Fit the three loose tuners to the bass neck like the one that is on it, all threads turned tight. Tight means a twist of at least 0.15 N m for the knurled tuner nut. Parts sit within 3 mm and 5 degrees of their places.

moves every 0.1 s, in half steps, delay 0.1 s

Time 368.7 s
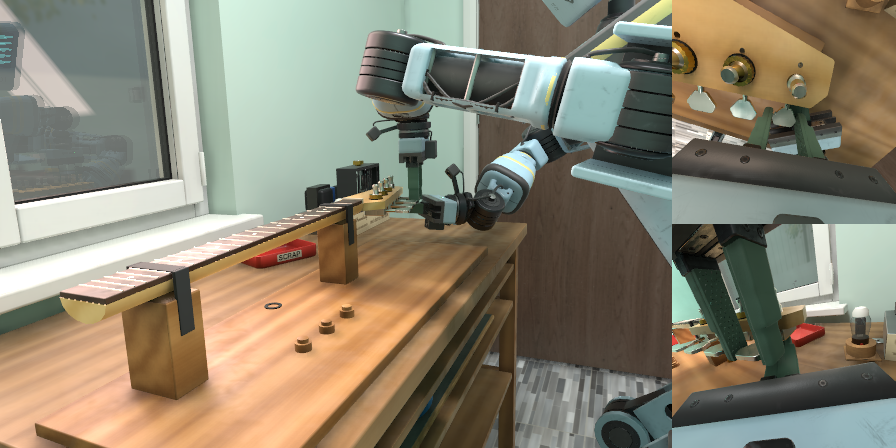C511 R526545534402489486486500599000e633518587 L540543530500600501530499595031e521483455

L500502500500500500506
hold
hold
hold
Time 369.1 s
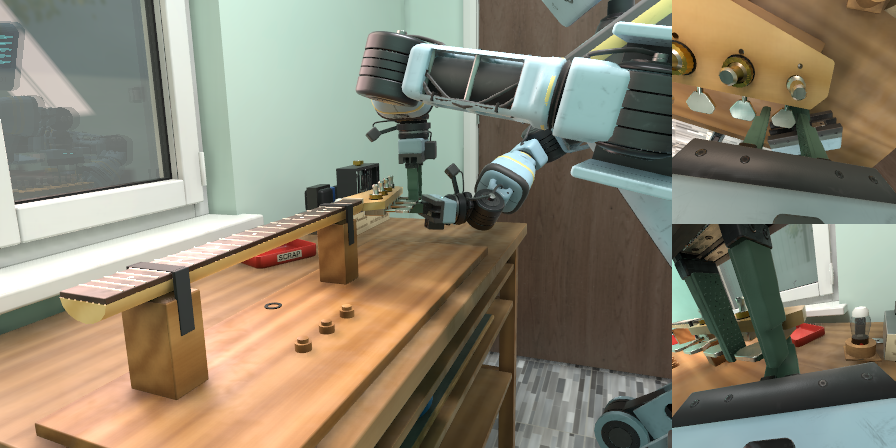C511 R526545534402489486486500599000e633518587 L540543530501600501530499595037e522483456

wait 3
L503498496
hold
L502498499
hold
hold
L502490499500498500503
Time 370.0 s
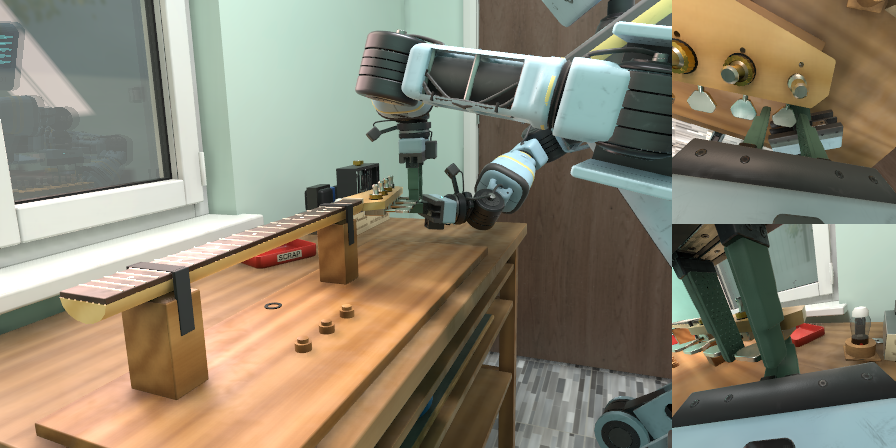C511 R526545534402489486486500599000e633518587 L540543530501600501530499595037e521483455

L500476500500496500500
L499444498499482498500
L495418496497466495500
L478422475495450494500e500458478
